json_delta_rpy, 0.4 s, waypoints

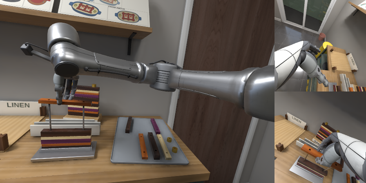R 719 -62 228, 13 11 -99, 83 -56 4, 19, tips 15 32 134, 25 67 136, 7 67 135, -11 67 131. L 575 229 370, 64 -49 -59, -36 -87 33, 104, tips 9 10 133, 25 -112 135, 7 -113 135, -11 -113 131. Base. Camera 195 89 386, 66 -72 -21, -72 -69 9

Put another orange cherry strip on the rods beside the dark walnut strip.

{"right": {"position": {"x": -1.6, "y": 0.5, "z": -10.0}, "rotation": {"roll": -0.1, "pitch": 0.0, "yaw": -0.7}, "grip": 0.04, "thumb": {"thumb_x": 0.0, "thumb_y": 16.9, "thumb_z": -5.0}, "index": {"index_x": -1.1, "index_y": -9.0, "index_z": -2.9}, "middle": {"middle_x": -0.2, "middle_y": -2.5, "middle_z": -1.0}, "ring": {"ring_x": 0.1, "ring_y": -3.9, "ring_z": -1.1}}, "left": {"position": {"x": -0.1, "y": 0.1, "z": 0.0}, "rotation": {"roll": 0.0, "pitch": -0.1, "yaw": 0.0}}}
